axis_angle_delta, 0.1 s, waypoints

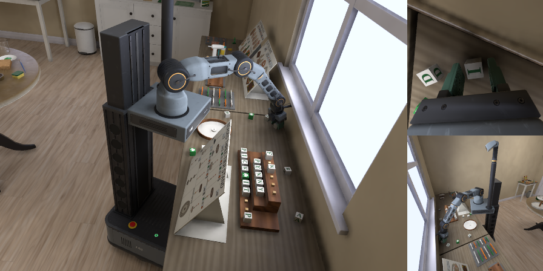R 510 453 30, 20 26 -94, 78 -62 0, 44. Base. Camera 568 -1042 959, -25 76 -60, 92 38 10

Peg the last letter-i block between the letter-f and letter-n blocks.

position: 0.0 0.0 -0.7; rotation: 0.24 -0.28 0.93 0.5; gripper: 1.9
base: 0.0 0.0 0.0
